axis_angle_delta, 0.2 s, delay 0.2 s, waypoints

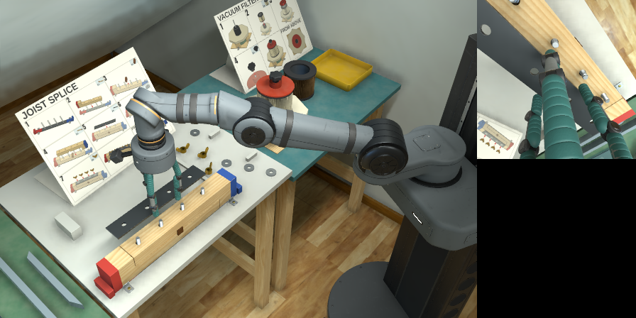R 686 -230 120, 1 0 -100, -44 90 -1, 71. Base. Camera 820 678 1107, -26 -68 -69, -93 36 -1

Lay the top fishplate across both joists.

position: -1.7 2.8 -0.2; rotation: -0.30 -0.42 0.86 0.3; gripper: 5.9
base: 0.0 0.0 0.0
